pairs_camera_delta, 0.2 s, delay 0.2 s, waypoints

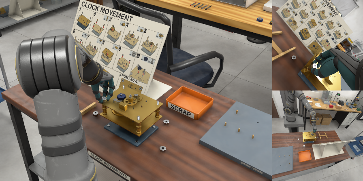R -98 23 989, 1 83 56, 57 -47 68, 10, tips 13 28 104, 20 52 105, 5 50 105. Base. Camera 702, -1 -82 -57

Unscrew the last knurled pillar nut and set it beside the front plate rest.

rotation rx=-0.5 ry=-32.4 rz=-22.3 grip=-10 thumb thumb_x=+1 thumb_y=+11 thumb_z=-4 index index_x=-1 index_y=-7 index_z=-2 middle middle_x=+0 middle_y=-5 middle_z=-2 | base forward=+0 left=+0 turn_left=+0.0
